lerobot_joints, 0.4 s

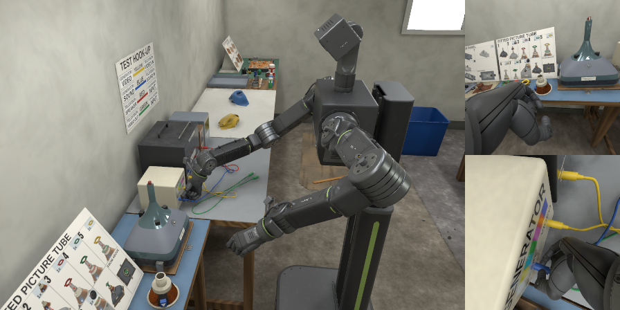R joints 45 6 -54 56 31 -57 154, 643 6 42, 53 69 -49, -1 -57 -82, 1, tips 12 30 90, 16 49 93, 6 38 53, -9 36 47, -19 35 42. L joints 30 107 -77 135 -7 -27 140, 354 371 162, 23 -40 -88, -87 -50 0, 8, tips 15 -25 91, 15 -54 92, 5 -36 62, -9 -34 55, -18 -32 50. Torso joints 741. Base. Camera 258 1160 911, 13 -87 -48, -99 -14 -1
{"right_j1.pos": 44.9, "right_j2.pos": 5.8, "right_j3.pos": -53.9, "right_j4.pos": 56.2, "right_j5.pos": 31.5, "right_j6.pos": -57.0, "right_j7.pos": 154.1, "right_grip.pos": 1, "right_thumb_x.pos": 12.4, "right_thumb_y.pos": 29.9, "right_thumb_z.pos": 89.8, "right_index_x.pos": 15.6, "right_index_y.pos": 48.8, "right_index_z.pos": 92.9, "right_middle_x.pos": 5.5, "right_middle_y.pos": 38.2, "right_middle_z.pos": 52.8, "right_ring_x.pos": -8.6, "right_ring_y.pos": 35.9, "right_ring_z.pos": 47.0, "right_little_x.pos": -18.8, "right_little_y.pos": 35.3, "right_little_z.pos": 42.5, "left_j1.pos": 29.8, "left_j2.pos": 107.2, "left_j3.pos": -77.1, "left_j4.pos": 134.5, "left_j5.pos": -6.8, "left_j6.pos": -26.8, "left_j7.pos": 139.7, "left_grip.pos": 10, "left_thumb_x.pos": 14.9, "left_thumb_y.pos": -25.0, "left_thumb_z.pos": 90.6, "left_index_x.pos": 14.5, "left_index_y.pos": -54.4, "left_index_z.pos": 91.6, "left_middle_x.pos": 5.5, "left_middle_y.pos": -36.3, "left_middle_z.pos": 62.2, "left_ring_x.pos": -8.5, "left_ring_y.pos": -34.2, "left_ring_z.pos": 55.2, "left_little_x.pos": -18.2, "left_little_y.pos": -32.4, "left_little_z.pos": 50.2, "t1.pos": 741.0, "forward.pos": 0.0, "left.pos": 0.0, "turn_left.pos": 0.0}

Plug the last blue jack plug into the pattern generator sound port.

{"right_j1.pos": 44.2, "right_j2.pos": 6.4, "right_j3.pos": -54.0, "right_j4.pos": 58.3, "right_j5.pos": 30.8, "right_j6.pos": -57.7, "right_j7.pos": 155.0, "right_grip.pos": 0, "right_thumb_x.pos": 15.1, "right_thumb_y.pos": 36.1, "right_thumb_z.pos": 87.3, "right_index_x.pos": 17.1, "right_index_y.pos": 39.7, "right_index_z.pos": 87.8, "right_middle_x.pos": 5.5, "right_middle_y.pos": 38.2, "right_middle_z.pos": 52.7, "right_ring_x.pos": -8.7, "right_ring_y.pos": 36.0, "right_ring_z.pos": 46.8, "right_little_x.pos": -18.5, "right_little_y.pos": 35.3, "right_little_z.pos": 42.4, "left_j1.pos": 30.0, "left_j2.pos": 107.4, "left_j3.pos": -77.4, "left_j4.pos": 134.6, "left_j5.pos": -7.2, "left_j6.pos": -26.7, "left_j7.pos": 140.0, "left_grip.pos": 10, "left_thumb_x.pos": 14.8, "left_thumb_y.pos": -25.0, "left_thumb_z.pos": 90.6, "left_index_x.pos": 14.5, "left_index_y.pos": -54.2, "left_index_z.pos": 91.5, "left_middle_x.pos": 5.5, "left_middle_y.pos": -36.4, "left_middle_z.pos": 62.4, "left_ring_x.pos": -8.5, "left_ring_y.pos": -34.2, "left_ring_z.pos": 55.2, "left_little_x.pos": -18.0, "left_little_y.pos": -32.4, "left_little_z.pos": 50.3, "t1.pos": 741.0, "forward.pos": -0.1, "left.pos": -0.1, "turn_left.pos": 0.0}
